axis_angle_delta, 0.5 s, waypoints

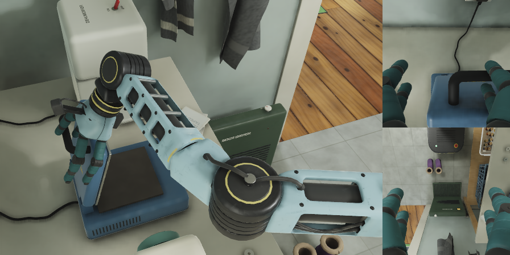R 286 3 483, 0 0 -100, 0 100 0, 112, tips 19 -66 131, 19 66 131, -19 66 131, -19 -66 131. L 469 702 277, 5 54 -84, 100 -3 4, 104, tips 19 60 131, 19 -60 131, -19 -60 131, -19 61 131. Camera -97 702 927, 62 -28 -73, -37 -93 4

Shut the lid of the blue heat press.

right position: 0.0 0.0 0.0; rotation: 0.66 -0.62 0.42 0.1
left position: 0.1 -2.8 -1.6; rotation: 1.00 -0.01 0.01 3.6; gripper: 10.4; index: 0.0 0.0 0.0; ring: 0.0 0.0 0.0
